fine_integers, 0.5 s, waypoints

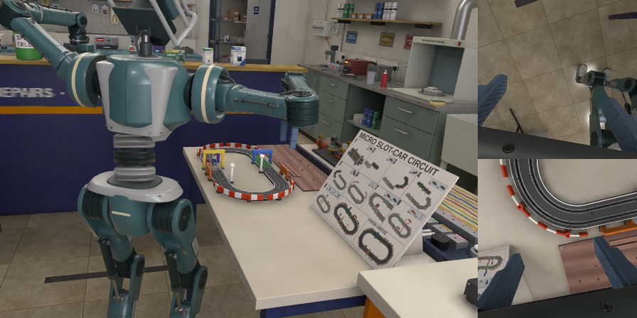R 208 -443 183, 0 0 -100, 87 50 0, 80. L 326 445 319, 0 0 -100, 0 -100 0, 110. Base. Camera -1174 -607 581, 92 22 -33, 25 -96 6
20800,-44312,18350,15703,27169,51,8017,32621,44541,31920,31406,31,17,11000,0,0,0

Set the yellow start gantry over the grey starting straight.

17127,-48102,16888,15689,27190,-32,8017,32636,44536,31964,31413,33,20,11000,-7,-9,-1
